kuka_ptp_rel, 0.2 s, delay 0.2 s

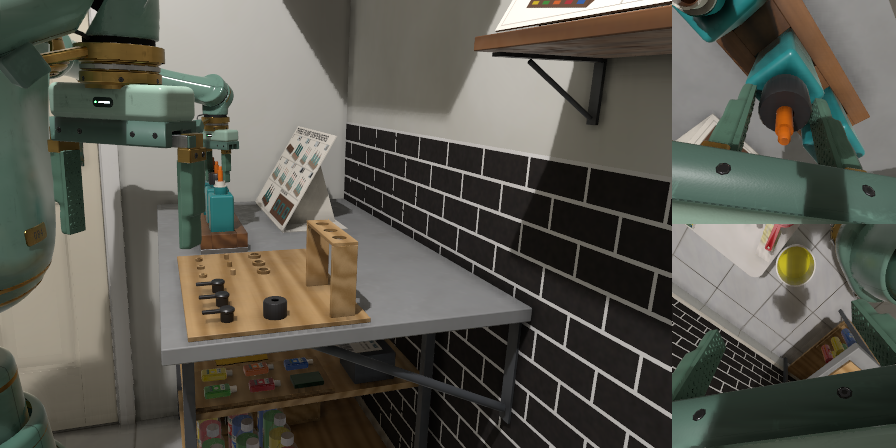R joints 57 61 -38 123 145 -149 44, 385 -314 257, -1 0 -100, -94 34 0, 110. L joints 109 99 -115 94 115 -94 79, 320 603 160, 1 0 -100, -82 57 -1, 47. Torso joints 363. Base. Camera 536 -784 375, 6 97 -23, 100 -6 3

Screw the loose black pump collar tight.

L: PTP_REL {A1 -0.08, A2 -0.03, A3 0.07, A4 -0.09, A5 0.11, A6 -0.02, A7 -1.50}
L: GRIP(29.1)
